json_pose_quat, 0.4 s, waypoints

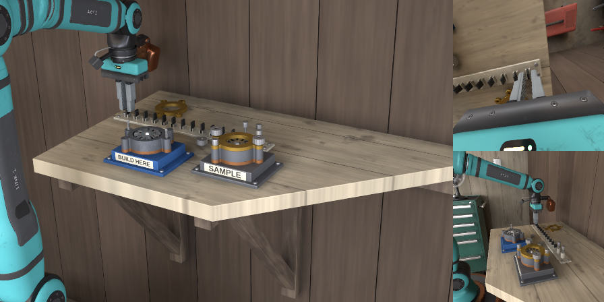R 567 39 36, 0 0 -100, 10 99 0, 13. Camera -925 -918 712, 83 38 -42, 41 -91 -2
{"arm": {"position": [0.567, 0.039, 0.036], "rotation": [0.002, -0.051, -0.999, -0.002], "gripper": 0.013}}

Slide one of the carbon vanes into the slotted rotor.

{"arm": {"position": [0.567, 0.039, 0.042], "rotation": [-0.001, -0.051, -0.999, 0.002], "gripper": 0.000}}
